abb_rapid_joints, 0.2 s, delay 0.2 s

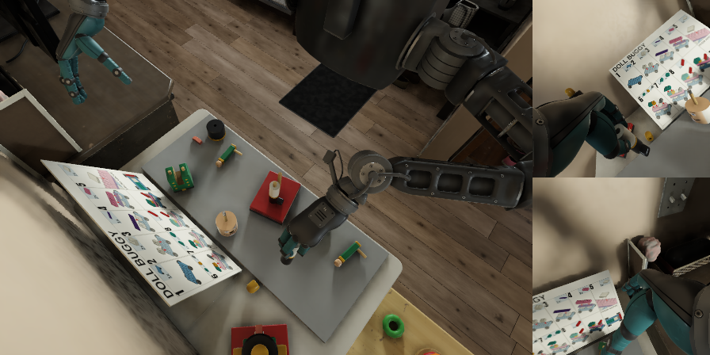R joints 78 53 -48 101 71 -93 92, 596 -246 345, 13 58 -80, 76 -58 -30, 96, tips 15 -12 123, 21 106 124, 4 106 125, -13 107 122. L joints 93 73 -97 130 39 -56 64, 534 237 177, 30 0 -95, -94 17 -29, 19, tips 15 -29 124, 23 -63 125, 6 -63 126, -11 -43 56. Torso joints 304. Base. Camera 716 308 817, -36 -31 -88, -67 74 2
T_ROB_R: MoveAbsJ [78.2,53.3,-48.2,101.4,70.6,-92.7,92.3], vmax, fine, tool0;
T_ROB_R: g_MoveTo 96.0;
T_ROB_R: Set_thumb [14.9,-12.0,123.1];
T_ROB_R: Set_index [21.1,105.6,124.2];
T_ROB_R: Set_middle [3.9,106.3,125.3];
T_ROB_R: Set_ring [-12.5,106.7,121.6];
T_ROB_L: MoveAbsJ [92.9,72.6,-97.4,130.2,38.9,-56.1,64.3], vmax, fine, tool0;
T_ROB_L: g_MoveTo 19.2;
T_ROB_L: Set_thumb [15.0,-28.9,124.0];
T_ROB_L: Set_index [23.3,-63.0,125.4];
T_ROB_L: Set_middle [6.0,-63.0,125.6];
T_ROB_L: Set_ring [-10.8,-42.8,55.6];
Set_torso [304.4];
Set_base [0.0,0.0,0.0];

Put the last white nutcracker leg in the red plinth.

T_ROB_L: MoveAbsJ [95.0,71.3,-96.5,130.8,47.2,-48.2,47.6], vmax, fine, tool0;
T_ROB_L: g_MoveTo 4.4;
T_ROB_L: Set_thumb [15.5,-48.0,118.0];
T_ROB_L: Set_index [21.8,-53.9,122.7];
T_ROB_L: Set_middle [5.7,-52.4,121.2];
T_ROB_L: Set_ring [-10.3,-42.6,55.7];
